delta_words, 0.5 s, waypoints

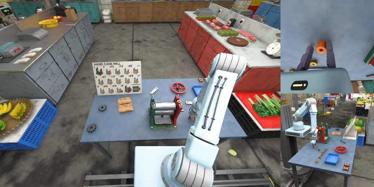R 395 759 395, 1 100 0, -100 1 -5, 38. Base. Head 0 49. Camera 779, 0 76 65, 100 0 0

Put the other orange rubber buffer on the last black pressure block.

R right 0 close 24 B500500500
